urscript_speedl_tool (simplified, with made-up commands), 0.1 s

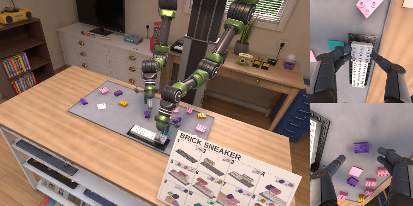R 19 728 892, -1 100 2, -14 -2 99, 77, tips 0 -48 145, 12 46 147, -12 46 147. L 91 749 686, 3 100 4, -45 5 -89, 41, tips 0 29 145, 12 -30 147, -12 -30 146. Base. Camera 1662, 5 61 79, 100 -8 0

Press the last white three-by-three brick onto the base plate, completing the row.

right: speedl(in_tool([0.000, 0.000, 0.000, 0.00, 0.00, 0.00]), a=5)
right: rq_move(98)
right: set_thumb([0.000, 0.000, 0.000])
right: set_index([0.000, 0.000, 0.000])
right: set_middle([0.000, 0.000, 0.000])
left: speedl(in_tool([-0.002, 0.002, 0.024, 0.00, 0.00, 0.00]), a=5)
left: rq_move(201)
left: set_thumb([0.000, 0.000, 0.000])
left: set_index([0.000, 0.000, 0.000])
left: set_middle([0.000, 0.000, 0.000])
set_base([0.000, 0.000, 0.00])
